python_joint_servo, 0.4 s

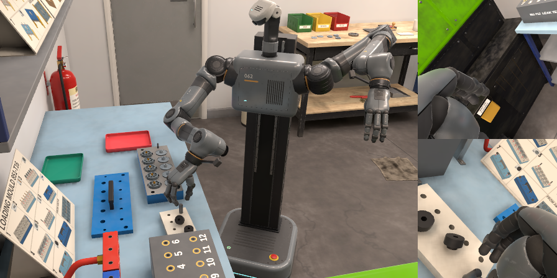R joints 44 32 -44 90 15 -97 85, 660 -176 82, 1 -1 -100, 76 -65 1, 30, tips 17 23 124, 26 69 125, 6 70 125, -13 40 67. L joints 62 142 -51 138 112 -50 28, 424 405 330, -1 0 -100, -100 -7 1, 96, tips 17 13 122, 29 -106 123, 6 -107 125, -18 -107 121. Torso joints 641. Base. Camera 1756 254 928, -85 -26 -46, -29 96 1
right.servo_j([0.765, 0.553, -0.770, 1.571, 0.267, -1.699, 1.479])
right.gripper.move(0.030)
right.move_thumb(0.017, 0.023, 0.124)
right.move_index(0.026, 0.069, 0.125)
right.move_middle(0.006, 0.070, 0.125)
right.move_ring(-0.013, 0.040, 0.067)
left.servo_j([1.077, 2.481, -0.886, 2.406, 1.954, -0.864, 0.486])
left.gripper.move(0.096)
left.move_thumb(0.017, 0.013, 0.122)
left.move_index(0.029, -0.106, 0.123)
left.move_middle(0.006, -0.107, 0.125)
left.move_ring(-0.018, -0.107, 0.121)
torso.move(0.641)
base.move(0.000, 0.000, 0.000)

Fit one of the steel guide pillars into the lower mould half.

right.servo_j([0.760, 0.561, -0.776, 1.577, 0.267, -1.689, 1.486])
right.gripper.move(0.028)
right.move_thumb(0.017, 0.026, 0.124)
right.move_index(0.025, 0.066, 0.125)
right.move_middle(0.006, 0.067, 0.125)
right.move_ring(-0.013, 0.040, 0.066)
left.servo_j([1.077, 2.481, -0.886, 2.406, 1.954, -0.864, 0.487])
